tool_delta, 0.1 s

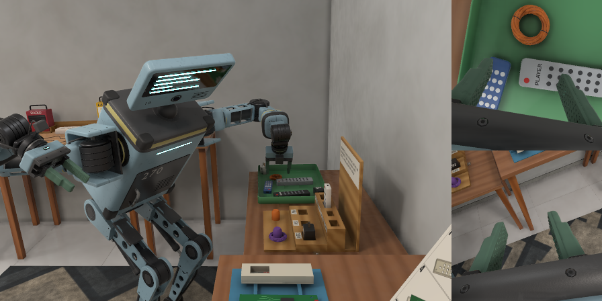R -384 323 871, 77 60 -22, -27 -1 -96, 50. L 197 573 1557, -1 91 41, 100 4 -7, 79. Base. Camera 643, -2 29 96, 100 5 0

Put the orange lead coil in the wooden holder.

R500500500500500500500 L538499518503502485500 B500500500
